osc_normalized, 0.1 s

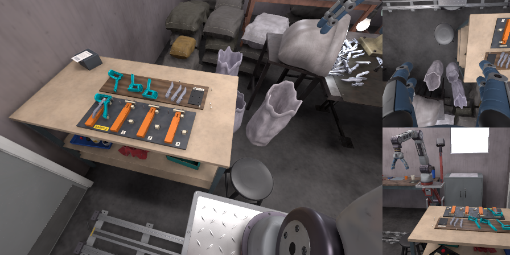R 696 -101 493, 0 0 -100, 0 100 0, 126, tips 18 -74 147, 18 74 147, -18 74 147, -18 -74 147. Base. Head 13 56. Camera 186 206 676, 54 13 -83, 23 -97 0

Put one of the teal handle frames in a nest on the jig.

[0.000, 0.000, 0.000, 0.000, 0.000, 0.000, -1.00, 0.000, 0.000, 0.000, 0.000, 0.000, 0.000, 0.000, 0.000, 0.000, 0.000, 0.000, 0.000, 0.000, 0.034, 0.000, 0.000, 0.000]
